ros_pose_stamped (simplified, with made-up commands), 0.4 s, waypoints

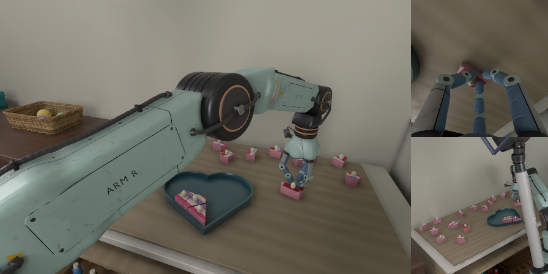R 583 -350 54, 4 -2 -100, 1 -100 2, 16, tips 0 -16 147, 13 8 146, -15 8 147. Base. Camera -73 -270 452, 87 28 -40, 32 -95 2
pose: {position: {x: 0.5833, y: -0.3497, z: 0.0539}, orientation: {x: 1.000, y: 0.004, z: 0.020, w: 0.011}}
gripper: {position: 0.0161}
thumb: {thumb_x: 0.0000, thumb_y: -0.0159, thumb_z: 0.1468}
index: {index_x: 0.0130, index_y: 0.0076, index_z: 0.1462}
middle: {middle_x: -0.0151, middle_y: 0.0081, middle_z: 0.1470}
base: {forward: 0.0000, left: 0.0000, turn_left: 0.000}

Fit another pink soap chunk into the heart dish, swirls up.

pose: {position: {x: 0.5721, y: -0.3432, z: 0.0703}, orientation: {x: 1.000, y: 0.004, z: 0.005, w: 0.002}}
gripper: {position: 0.0262}
thumb: {thumb_x: 0.0000, thumb_y: -0.0208, thumb_z: 0.1468}
index: {index_x: 0.0179, index_y: 0.0104, index_z: 0.1472}
middle: {middle_x: -0.0183, middle_y: 0.0105, middle_z: 0.1471}
